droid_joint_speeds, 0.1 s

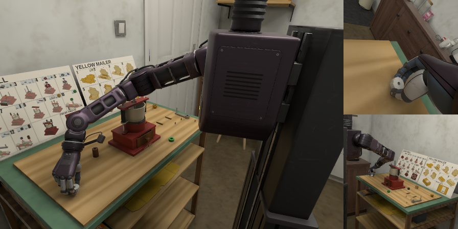R joints 66 12 -98 64 108 -45 -61, 481 82 26, 0 0 -100, -14 99 0, 19, tips 12 21 104, 20 54 105, 5 53 105, -8 34 53, -17 33 48. Torso joints 720. Base. Camera 103 488 523, 17 -88 -43, -98 -22 5

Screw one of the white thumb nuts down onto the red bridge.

[0.25, 0.29, 0.00, 0.56, -0.10, -0.05, 0.38, 0.94, 0.000, 0.000, 0.000, 0.000, 0.000, 0.000, 0.000, 0.000, 0.000, 0.000, 0.000, 0.000, -0.003, 0.000, -0.010, 0.000, 0.000, 0.000, 0.00]
